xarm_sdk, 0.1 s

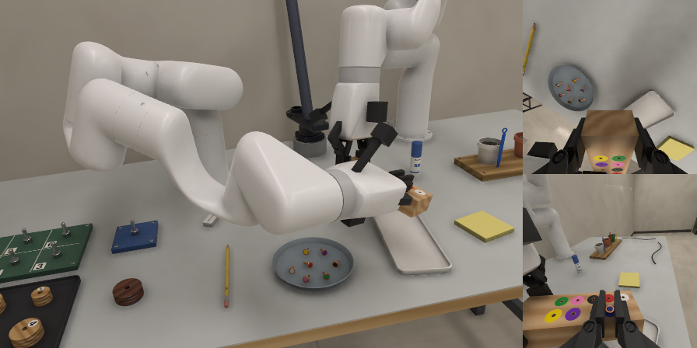R 533 -115 158, -25 94 -22, 96 22 -14, 11. L 416 -125 153, 17 -16 -97, -34 92 -21, 56. Camera 1022 -535 482, -85 31 -43, 37 92 -8
right.set_servo_cartesian([532.7, -115.2, 158.1, -147.1, -75.0, 71.0])
right.set_gripper_position(102)
left.set_servo_cartesian([415.8, -124.7, 153.0, -167.8, 5.6, -158.5])
left.set_gripper_position(531)

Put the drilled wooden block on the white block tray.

right.set_servo_cartesian([532.7, -115.2, 158.4, -147.2, -75.0, 71.1])
right.set_gripper_position(245)
left.set_servo_cartesian([415.7, -124.8, 153.7, -167.8, 5.9, -158.5])
left.set_gripper_position(324)
